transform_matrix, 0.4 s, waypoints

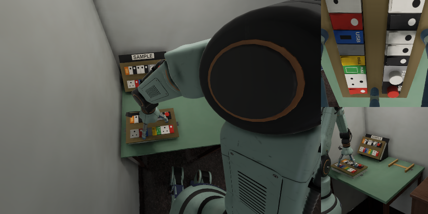R 286 301 63, -1 -1 -100, 97 -25 -1, 142, tips 0 -82 147, 71 41 147, -71 41 147. Base. Camera 42 219 666, 49 7 -87, 13 -99 0
matrix: 0.254 0.967 -0.007 0.286 0.967 -0.254 -0.005 0.301 -0.007 -0.006 -1.000 0.063; gripper: 0.142; thumb: 0.000 -0.082 0.147; index: 0.071 0.041 0.147; middle: -0.071 0.041 0.147
base: 0.000 0.000 0.000

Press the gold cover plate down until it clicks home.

matrix: 0.253 0.967 0.003 0.286 0.967 -0.253 -0.016 0.302 -0.014 0.007 -1.000 0.039; index: 0.070 0.041 0.147; middle: -0.070 0.041 0.147
